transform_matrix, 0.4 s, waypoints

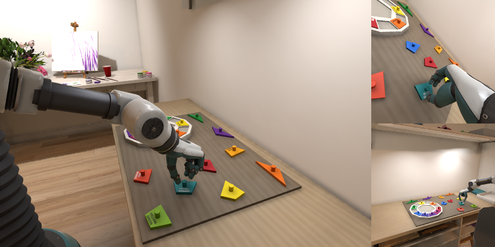R 349 -681 54, 0 0 -100, 97 -24 0, 23, tips 15 28 124, 23 65 126, 7 66 125, -10 40 66, -21 39 60. Base. Camera -28 -959 407, 75 53 -39, 56 -83 -3
matrix: 0.238 0.971 0.005 0.349 0.971 -0.238 0.004 -0.681 0.005 0.003 -1.000 0.054; gripper: 0.023; thumb: 0.015 0.028 0.124; index: 0.023 0.065 0.126; middle: 0.007 0.066 0.125; ring: -0.010 0.040 0.066; little: -0.021 0.039 0.060
base: 0.000 0.000 0.000

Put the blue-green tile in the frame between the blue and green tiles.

matrix: 0.237 0.971 0.000 0.352 0.971 -0.237 0.006 -0.679 0.006 -0.002 -1.000 0.039; middle: 0.006 0.066 0.125
